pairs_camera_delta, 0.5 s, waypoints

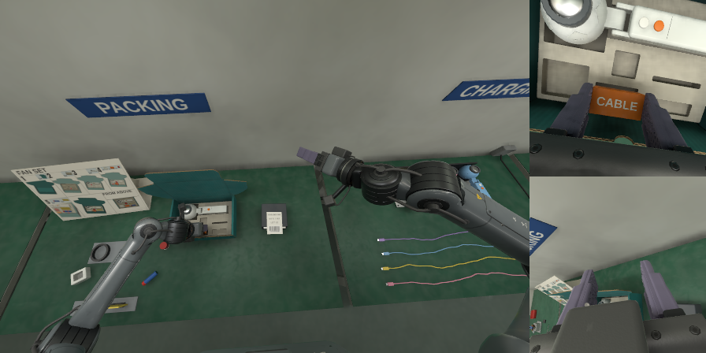R 132 -65 529, -54 -39 75, 78 11 62, 54. L -299 231 787, -1 24 97, 100 -6 3, 59. Base. Camera 898, 0 -44 -90

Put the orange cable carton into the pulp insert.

R: position x=+0 y=+0 z=+0 | L: position x=+0 y=+7 z=+16 rotation rx=+0.7 ry=+0.1 rz=+0.0 grip=-3 | base forward=+0 left=+0 turn_left=+0.0
